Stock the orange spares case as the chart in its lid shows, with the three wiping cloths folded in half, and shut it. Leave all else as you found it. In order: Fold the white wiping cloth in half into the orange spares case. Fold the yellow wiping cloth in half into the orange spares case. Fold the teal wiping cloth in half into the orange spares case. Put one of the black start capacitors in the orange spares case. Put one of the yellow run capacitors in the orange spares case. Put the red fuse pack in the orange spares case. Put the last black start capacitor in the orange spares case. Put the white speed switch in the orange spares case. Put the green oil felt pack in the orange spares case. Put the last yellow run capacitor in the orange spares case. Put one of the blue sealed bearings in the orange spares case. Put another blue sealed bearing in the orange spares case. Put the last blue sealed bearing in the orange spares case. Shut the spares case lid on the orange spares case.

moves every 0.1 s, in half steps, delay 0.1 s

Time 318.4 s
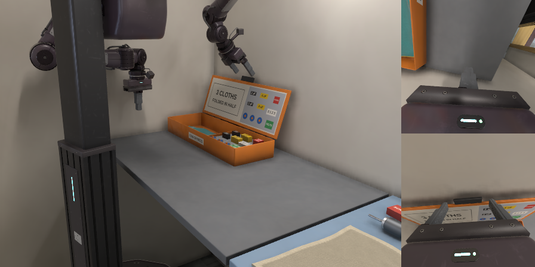C517 R547547635557574536553500415098e542456554 L435584618500600500425500434000e362527567

R506510500e488498514
R506510500
R506510500
R506510500
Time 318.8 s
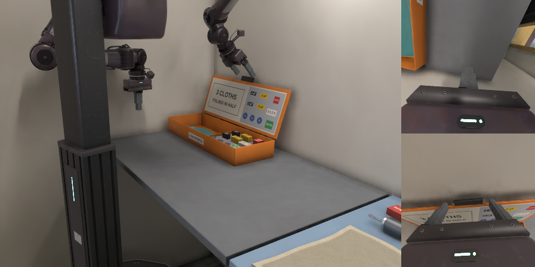C517 R548549636557574536553500415098e541457555 L435584618500600500425500434000e363527566

R506510500
R506510500
R507508501
R507508501
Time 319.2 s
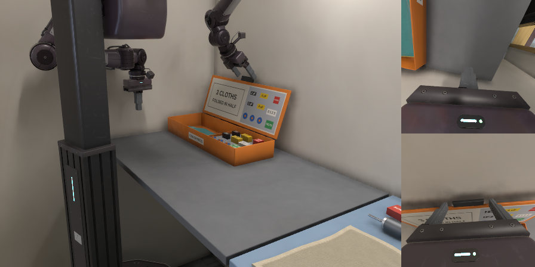C517 R549551636557574536553500415098e541458556 L435584618500600500425500434000e363527566

R506510500
R506510500
R506508500
R504506498
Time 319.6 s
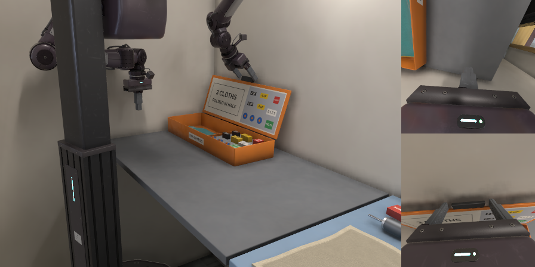C517 R551553637557574536553500415098e541459556 L435584618500600500425500434000e363527566

hold
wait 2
R501502496500500500491
hold
hold
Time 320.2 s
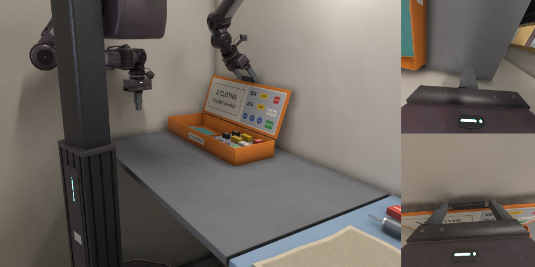C517 R551554638557574535553500415098e541460556 L435584618500600500425500434000e363527566

hold
R500500497502500501491
hold
R498500496500500500491
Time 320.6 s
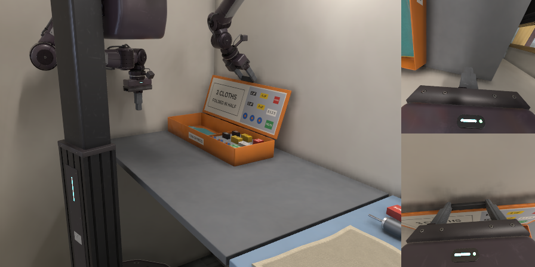C517 R551554638556575536553501415080e541460556 L435584618500600500425500434000e363527566

hold
hold
hold
hold
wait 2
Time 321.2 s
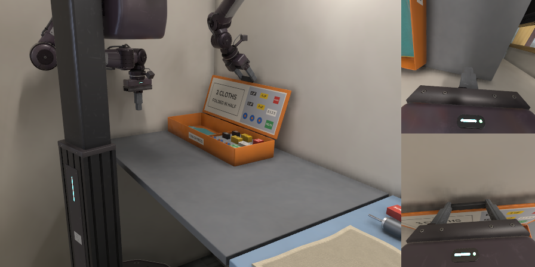C517 R551554637556574536553500415080e541460556 L435584618500600500425500434000e363527566

hold
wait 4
R489498491
R479494484
R469492478
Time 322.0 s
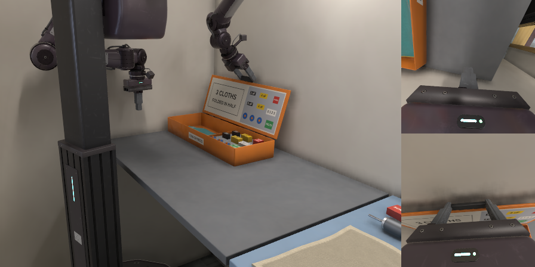C517 R549553636557574536553500415080e541459556 L435584618500600500425500434000e363527566

R460492473
R458494472
R458496472499500504500
R458500472498500506500
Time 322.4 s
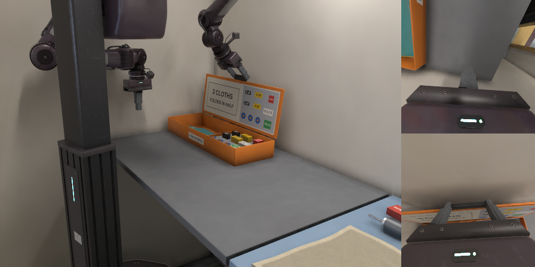C517 R542551632557574536553500415080e541459556 L435584618500600500425500434000e363527566

R458502472
R457506470e483496520
R458508472499500504500
R458510472
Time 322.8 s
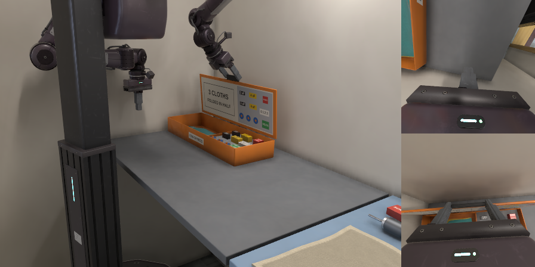C517 R533551626556575535553500415080e539458558 L435584618500600500425500434000e363527566

R457514473499500504500e477494523
R459516474499500504500e471486527
R461518474e468484528
R461522474499500504500e466482526
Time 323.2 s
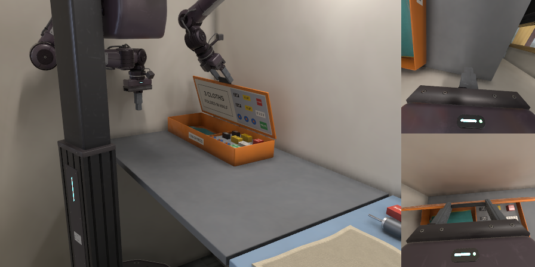C517 R524553621555576534553500415080e535457562 L435584618500600500425500434000e363527566

R463524476e464482527
R464526477499500504500e459486528
R464528477e470500522
R466532478e476512519
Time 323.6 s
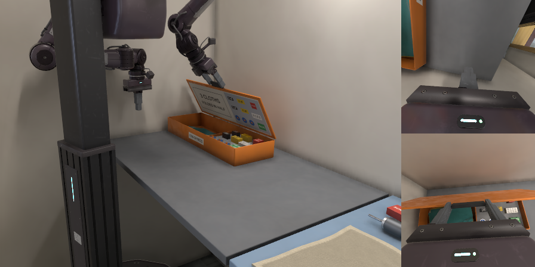C517 R516557615554577534553500415080e528454568 L435584618500600500425500434000e363527566

R469532478497500503500e481520515
R473532482e484518512
R478528486
R485524490
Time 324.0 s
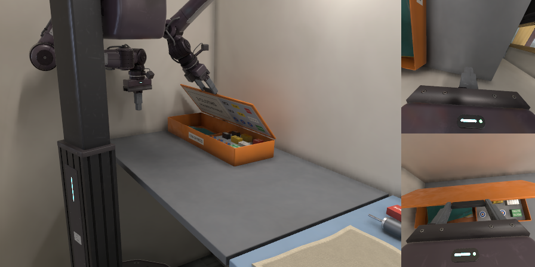C517 R509563611553578533553500415080e523459571 L435584618500600500425500434000e363527567

R490518494499500502500
R495512496
hold
hold
